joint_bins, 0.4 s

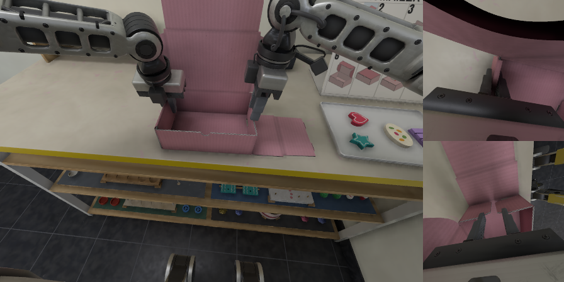R joints 86 26 -77 92 -91 97 -24, 461 -71 86, 0 9 -100, -100 0 0, 36. L joints 107 38 -113 102 87 -68 65, 497 159 45, 26 0 -97, 1 -100 0, 9. Torso joints 346. Base. Head 5 50. Camera 116 7 364, 64 6 -77, 9 -100 0

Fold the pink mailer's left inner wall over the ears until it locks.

128 128 128 128 128 128 128 85 128 129 128 128 128 128 127 1 128 128 128 128 128 128
